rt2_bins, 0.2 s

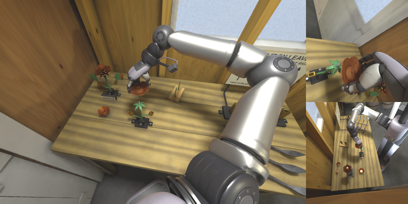R 441 -168 1076, 1 2 -100, 14 99 2, 42, tips 13 2 105, 13 76 105, 5 37 53, -8 36 47. Base. Head -31 53. Camera 115 -40 1445, 52 -31 -80, -51 -86 0

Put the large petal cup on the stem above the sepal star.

0 117 134 125 127 129 125 170 128 128 128 128 128 128 128 128 128 128 128 128 128 128 128 128 128
